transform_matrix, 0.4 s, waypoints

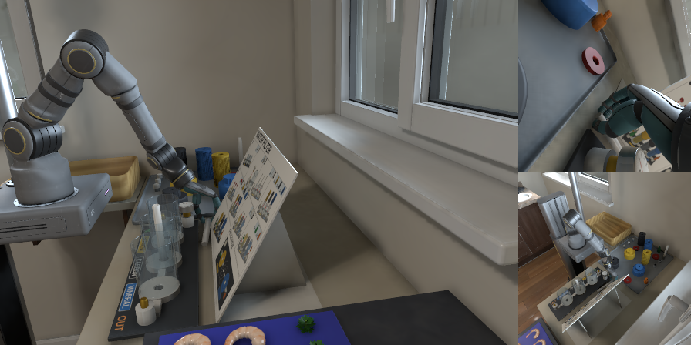R 462 -2 13, 0 -25 -97, 100 0 0, 15, tips 13 27 104, 17 54 105, 3 56 105. Base. Camera 484 -1009 449, 12 95 -29, 99 -14 -5
matrix: 0.001 1.000 0.000 0.462 0.967 -0.001 -0.254 -0.002 -0.254 0.001 -0.967 0.013; gripper: 0.015; thumb: 0.013 0.027 0.104; index: 0.017 0.054 0.105; middle: 0.003 0.056 0.105
base: 0.000 0.000 0.000

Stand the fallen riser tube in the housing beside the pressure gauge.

matrix: 0.000 1.000 0.003 0.462 0.967 0.000 -0.255 0.005 -0.255 0.003 -0.967 0.013; gripper: 0.010; thumb: 0.013 0.029 0.104; index: 0.017 0.050 0.105; middle: 0.003 0.055 0.105
